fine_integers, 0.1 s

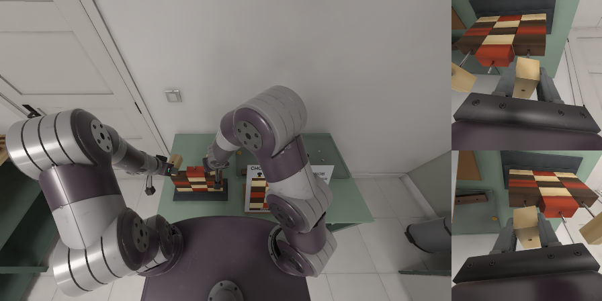R 369 52 313, 30 13 -94, -27 96 5, 40. L 362 244 309, 38 -15 -91, 26 97 -5, 40. Base. Head 0 54. Camera 15 2 942, 58 0 -81, 0 -100 0
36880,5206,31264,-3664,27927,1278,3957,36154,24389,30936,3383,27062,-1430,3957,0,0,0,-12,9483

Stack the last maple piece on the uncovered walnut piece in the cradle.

37038,5130,30448,-3657,27911,1277,2953,35993,24498,30111,3378,27044,-1430,2954,-4,3,0,7,9485
